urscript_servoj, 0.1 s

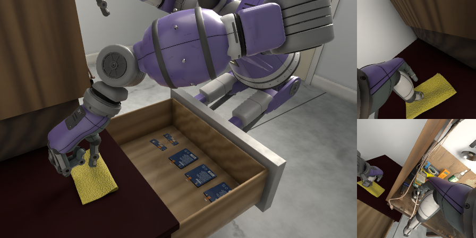R joints 160 18 -70 93 -103 106 -109, 582 7 423, 0 0 -100, 100 0 0, 96, tips 15 -12 123, 21 106 124, 4 106 125, -13 107 122. L joints -12 135 49 94 83 -43 49, 700 224 196, 0 0 -100, -100 8 0, 21, tips 15 -22 124, 15 -72 125, 7 -44 71, -10 -40 66. Torso joints 70. Camera 764 638 577, -48 -66 -57, -82 58 2
servoj([2.7896, 0.3153, -1.2300, 1.6308, -1.7927, 1.8419, -1.8957]) # right
rq_move(0) # right
set_thumb([0.015, -0.012, 0.123]) # right
set_index([0.021, 0.106, 0.124]) # right
set_middle([0.004, 0.106, 0.125]) # right
set_ring([-0.013, 0.107, 0.122]) # right
servoj([-0.2048, 2.3581, 0.8530, 1.6480, 1.4455, -0.7566, 0.8606]) # left
rq_move(200) # left
set_thumb([0.015, -0.022, 0.124]) # left
set_index([0.015, -0.072, 0.125]) # left
set_middle([0.007, -0.044, 0.071]) # left
set_ring([-0.010, -0.040, 0.066]) # left
set_torso([0.070])

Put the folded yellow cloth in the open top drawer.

servoj([-0.1770, 2.3397, 0.8490, 1.6881, 1.4393, -0.7735, 0.8760]) # left
rq_move(203) # left
set_thumb([0.015, -0.023, 0.124]) # left
set_index([0.015, -0.071, 0.125]) # left
set_middle([0.007, -0.044, 0.073]) # left
